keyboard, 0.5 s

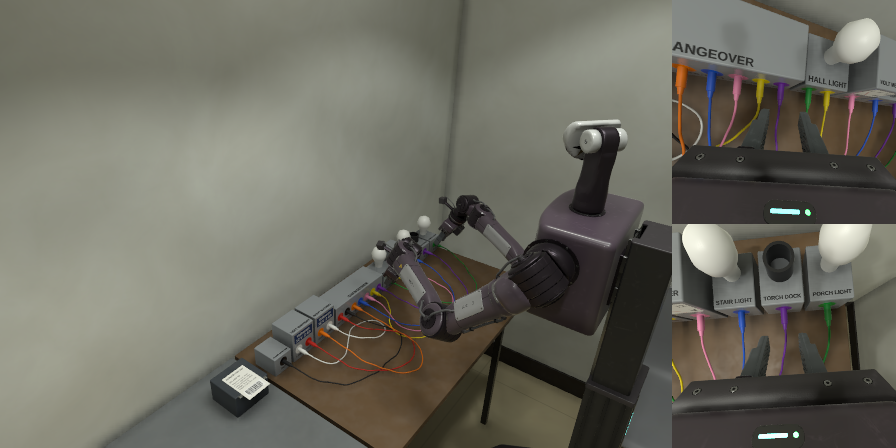R 404 1014 1776, -36 89 29, 63 0 77, 36. L 186 1015 1511, -19 84 50, 60 -31 74, 37. Base. Camera 1132, 0 47 88, 100 1 0

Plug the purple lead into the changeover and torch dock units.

R> d25 r26 s20 i5 j6 z4 L> d25 r27 s21 i5 q2 j6 z4
